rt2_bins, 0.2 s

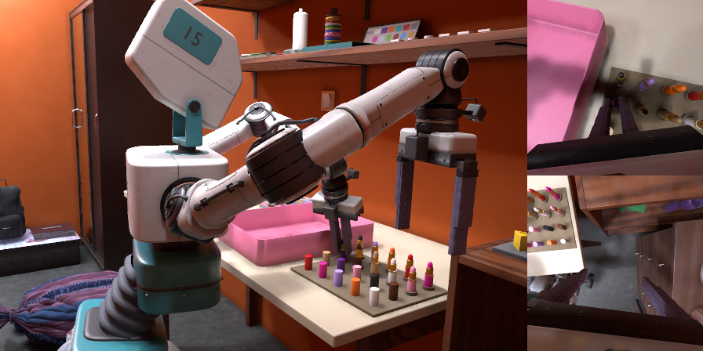R 389 -470 246, 0 0 -100, 0 -100 0, 128. L 503 22 45, 28 19 -94, 57 -82 0, 18. Base. Camera -87 -1075 463, 30 94 -17, 95 -30 2

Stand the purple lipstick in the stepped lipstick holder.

0 128 128 128 128 128 128 0 128 130 146 128 128 126 255 128 128 128
